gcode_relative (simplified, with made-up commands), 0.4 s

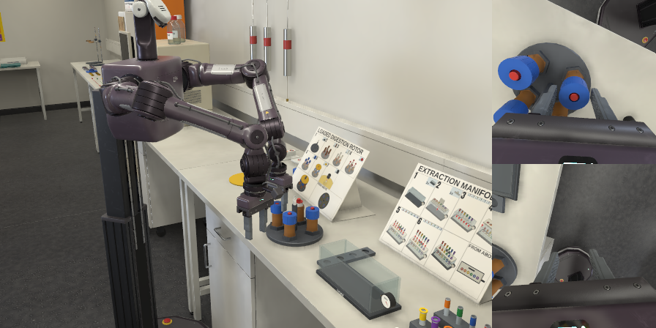R 556 -306 170, 0 0 -100, -37 -93 0, 53. L 518 39 104, 0 0 -100, -88 48 0, 57. Base. Camera 981 -1512 810, -33 89 -32, 94 34 -2

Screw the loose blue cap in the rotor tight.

T2 G91 G1 X0.4 Y-0.1 Z0.1 A-0.1 B-0.3 C48.2 S57.1
